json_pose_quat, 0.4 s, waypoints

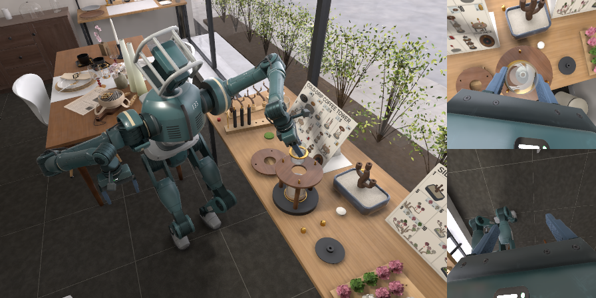R 268 -370 216, 0 0 -100, -12 -99 0, 97. L 546 271 279, 29 38 -88, 77 -64 -2, 57. Base. Camera 1115 -431 1053, -64 40 -66, 58 81 -7
{"right": {"position": [0.268, -0.370, 0.216], "rotation": [0.001, 0.998, -0.062, 0.002], "gripper": 0.097}, "left": {"position": [0.546, 0.271, 0.279], "rotation": [0.114, -0.879, -0.409, -0.218], "gripper": 0.057}, "base": [0.000, 0.000, 0.000]}

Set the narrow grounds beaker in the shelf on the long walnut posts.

{"left": {"position": [0.570, 0.246, 0.268], "rotation": [0.110, -0.880, -0.407, -0.219], "gripper": 0.052}}
